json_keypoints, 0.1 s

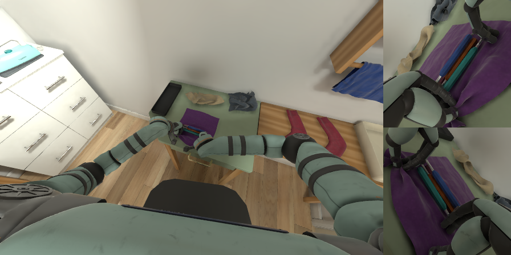R 393 1 777, -3 0 -100, 100 0 -3, 32, tips 12 17 105, 18 62 105, 3 62 105. L 438 133 772, -4 0 -100, -89 46 3, 0, tips 13 -35 103, 18 -46 104, 3 -47 103. Base. Camera 106 11 1401, 52 8 -85, 13 -99 -1
{"right": {"points": [396.8, 0.9, 896.7, 366.6, 1.3, 777.7, 418.6, 1.3, 775.9], "thumb": [12.3, 17.1, 104.9], "index": [17.6, 61.7, 105.4], "middle": [3.2, 61.9, 105.4]}, "left": {"points": [442.6, 132.3, 892.0, 429.4, 137.4, 772.4, 447.1, 128.2, 771.7], "thumb": [13.3, -35.1, 102.9], "index": [17.9, -46.3, 104.3], "middle": [3.5, -46.5, 103.5]}, "base": [0.0, 0.0, 0.000]}

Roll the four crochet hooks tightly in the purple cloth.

{"right": {"points": [397.9, 7.5, 897.3, 365.0, 7.3, 778.4, 422.3, 8.3, 776.3], "thumb": [12.4, 14.1, 104.8], "index": [17.5, 63.8, 105.3], "middle": [3.2, 64.2, 105.3]}, "left": {"points": [442.5, 132.2, 891.7, 429.4, 137.3, 772.1, 447.1, 128.1, 771.5], "thumb": [14.1, -43.5, 99.5], "index": [17.3, -40.4, 102.2], "middle": [3.5, -45.9, 103.5]}}
